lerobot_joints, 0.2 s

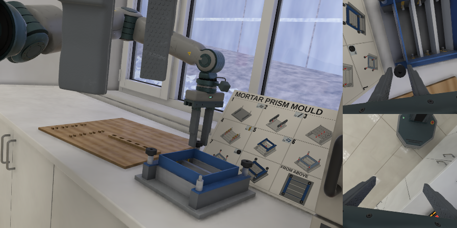R joints 116 38 -85 111 -63 101 -103, 496 -164 347, 0 0 -100, 0 100 0, 128. L joints -39 105 26 104 -82 74 -18, 491 562 99, 0 0 -100, -63 -77 0, 40. Torso joints 741. Base. Camera 575 -384 361, -19 96 -19, 97 21 13
{"right_j1.pos": 116.1, "right_j2.pos": 38.0, "right_j3.pos": -85.1, "right_j4.pos": 111.3, "right_j5.pos": -62.7, "right_j6.pos": 101.4, "right_j7.pos": -102.9, "right_grip.pos": 100, "left_j1.pos": -38.6, "left_j2.pos": 105.3, "left_j3.pos": 26.1, "left_j4.pos": 104.4, "left_j5.pos": -81.8, "left_j6.pos": 74.2, "left_j7.pos": -17.7, "left_grip.pos": 31, "t1.pos": 740.7, "forward.pos": 0.0, "left.pos": 0.0, "turn_left.pos": 0.0}

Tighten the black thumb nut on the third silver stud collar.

{"right_j1.pos": 116.1, "right_j2.pos": 38.0, "right_j3.pos": -85.1, "right_j4.pos": 111.3, "right_j5.pos": -62.8, "right_j6.pos": 101.3, "right_j7.pos": -102.9, "right_grip.pos": 100, "left_j1.pos": -37.3, "left_j2.pos": 106.2, "left_j3.pos": 24.0, "left_j4.pos": 104.5, "left_j5.pos": -81.4, "left_j6.pos": 73.2, "left_j7.pos": 21.0, "left_grip.pos": 31, "t1.pos": 740.8, "forward.pos": 0.0, "left.pos": 0.0, "turn_left.pos": 0.0}
